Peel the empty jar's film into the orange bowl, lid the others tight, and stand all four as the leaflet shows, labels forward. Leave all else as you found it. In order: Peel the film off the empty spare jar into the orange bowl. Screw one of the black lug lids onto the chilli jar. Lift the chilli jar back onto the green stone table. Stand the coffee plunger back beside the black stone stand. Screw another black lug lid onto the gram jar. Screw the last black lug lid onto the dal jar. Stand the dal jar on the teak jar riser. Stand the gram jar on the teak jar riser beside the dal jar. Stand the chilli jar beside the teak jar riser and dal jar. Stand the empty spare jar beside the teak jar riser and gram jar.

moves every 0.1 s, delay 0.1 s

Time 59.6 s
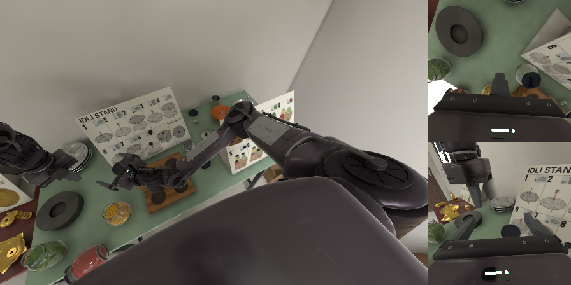C556 R397630309406521528529500596110e521582328 L369634299499600501550500587000e376536230 E473556

hold
hold
hold
hold
hold
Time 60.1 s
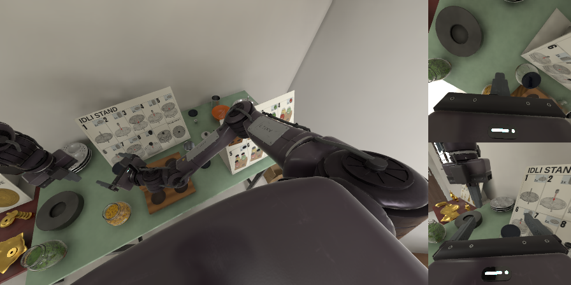C556 R397630309406521528529500596110e521582328 L369634299499600501550500587000e376536230 E473556

hold
hold
hold
hold
hold
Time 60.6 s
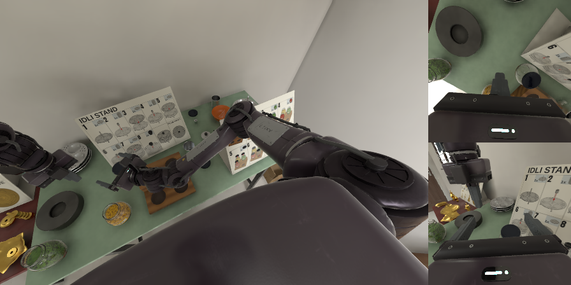C556 R397630309406521528529500596110e521582328 L369634299499600501550500587000e376536230 E473556

hold
hold
hold
hold
hold
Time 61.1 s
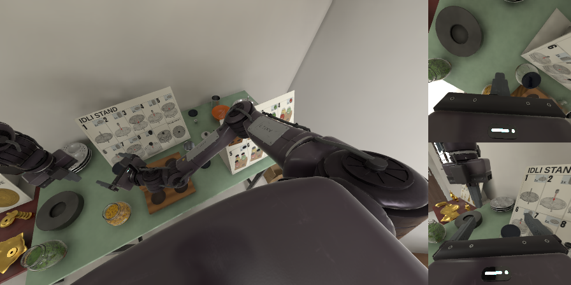C556 R397630309406521528529500596110e521582328 L369634299499600501550500587000e376536230 E473556

hold
hold
hold
hold
hold
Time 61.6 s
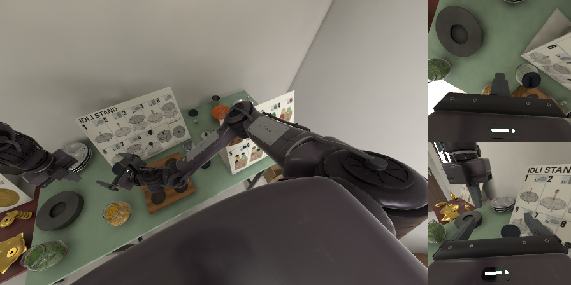C556 R397630309406521528529500596110e521582328 L369634299499600501550500587000e376536230 E473556

hold
hold
hold
hold
hold
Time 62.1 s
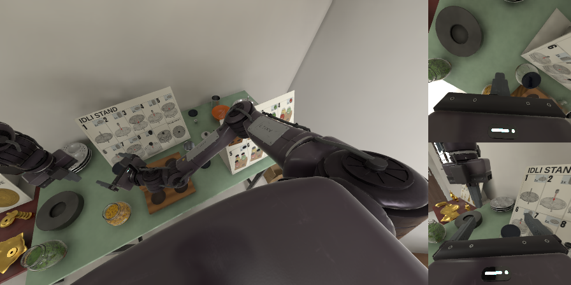C556 R397630309406521528529500596110e521582328 L369634299499600501550500587000e376536230 E473556

hold
hold
hold
hold
hold
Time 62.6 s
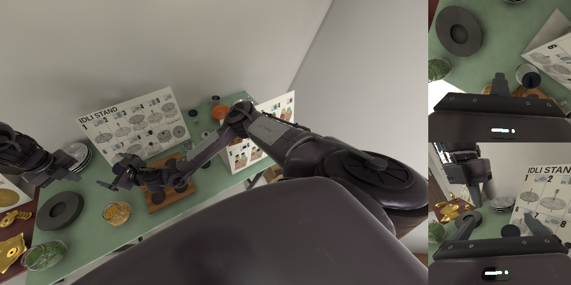C556 R397630309406521528529500596110e521582328 L369634299499600501550500587000e376536230 E473556

hold
hold
hold
hold
hold
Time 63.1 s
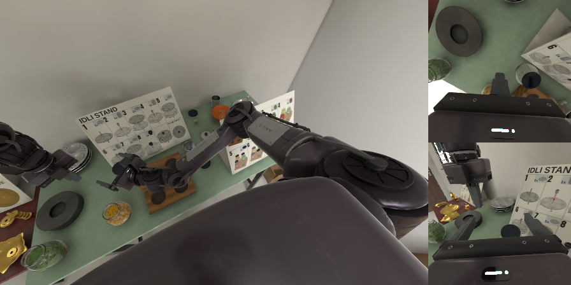C556 R397630309406521528529500596110e521582328 L369634299499600501550500587000e376536230 E473556

hold
hold
hold
hold
hold
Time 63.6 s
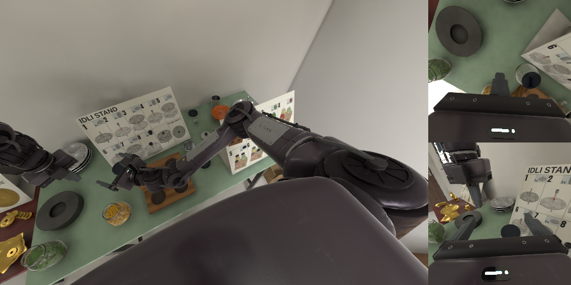C556 R397630309406521528529500596110e521582328 L369634299499600501550500587000e376536230 E473556

hold
hold
hold
hold
hold
